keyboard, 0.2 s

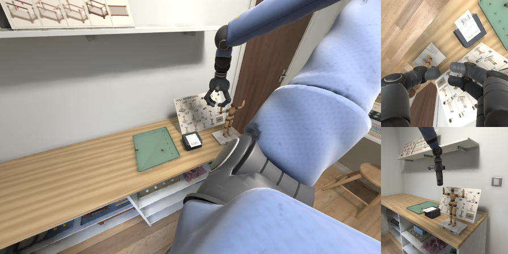R 159 407 690, 1 100 4, -92 -1 38, 15, tips 0 -20 158, 15 18 160, -15 18 160. Base. Head -56 40. Camera 725, 0 64 77, 100 0 0

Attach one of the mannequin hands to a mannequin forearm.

> a46 f26 s10 q1
